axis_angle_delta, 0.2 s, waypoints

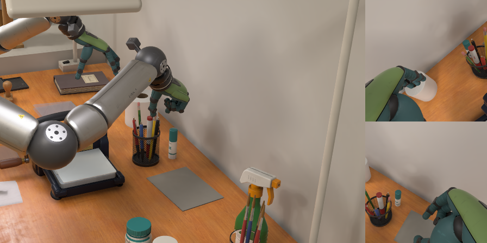R 659 -98 1001, -12 34 -93, 96 27 -3, 19, tips 15 21 124, 16 68 125, 6 43 74, -10 40 66, -21 39 60. L 570 226 989, 0 0 -100, -100 0 0, 96, tips 15 12 123, 21 -106 124, 4 -106 125, -13 -107 122, -28 -104 102. Camera 153 -1439 1665, 35 83 -44, 93 -37 5

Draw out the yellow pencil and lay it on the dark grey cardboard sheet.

right position: 2.3 3.9 -2.1; rotation: 0.84 0.07 0.54 7.2; gripper: 1.4; thumb: 0.1 0.6 -0.1; index: 0.0 -0.6 -0.2; middle: 0.0 0.0 0.0; ring: 0.0 0.0 0.0; little: 0.0 0.0 0.0
left position: 0.0 0.0 0.0; rotation: -0.96 0.10 -0.25 0.1
